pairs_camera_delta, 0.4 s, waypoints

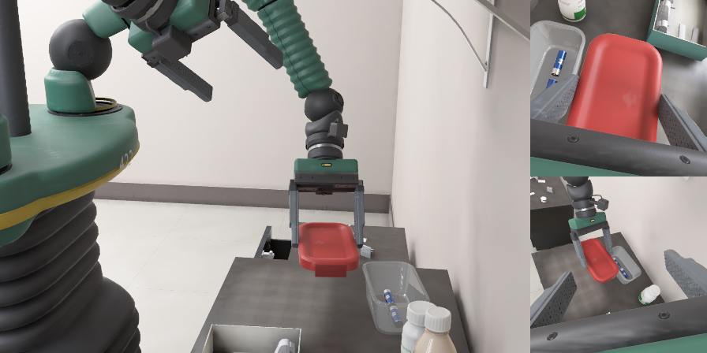R -36 -136 869, 61 42 67, 79 -29 -54, 110. L 106 108 1120, -1 92 -40, -100 -1 1, 97. Camera 551, 0 -96 -30

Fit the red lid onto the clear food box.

R: position x=+0 y=+0 z=+0 rotation rx=+0.0 ry=+0.0 rz=-0.1 | L: position x=+75 y=+10 z=-25 rotation rx=-0.5 ry=-0.4 rz=-0.6 grip=-17
